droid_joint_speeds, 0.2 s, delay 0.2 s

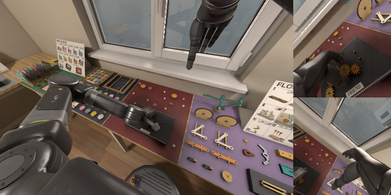R joints 116 9 -65 93 75 -113 77, 436 28 432, 0 0 -100, 100 0 0, 96, tips 15 -12 123, 21 106 124, 4 106 125, -13 107 122, -28 104 102. L joints 82 52 -108 134 26 -70 87, 381 147 34, 0 0 -100, -98 20 0, 47, tips 15 -12 125, 24 -75 125, 6 -74 125, -10 -41 60, -21 -40 54. Torso joints 249. Camera 107 35 574, 61 29 -74, 40 -92 -3

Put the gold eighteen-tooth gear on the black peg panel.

[0.00, 0.00, 0.00, 0.00, 0.00, 0.00, 0.00, 0.00, 0.000, 0.000, 0.000, 0.000, 0.000, 0.000, 0.000, 0.000, 0.000, 0.000, 0.000, 0.000, 0.000, 0.000, 0.000, 0.00, 0.00, 0.00, 0.00, 0.00, 0.00, 0.00, 0.44, 0.000, 0.016, 0.000, 0.001, -0.015, 0.000, 0.000, -0.006, 0.000, 0.000, 0.000, 0.000, 0.000, 0.000, 0.000, 0.000]
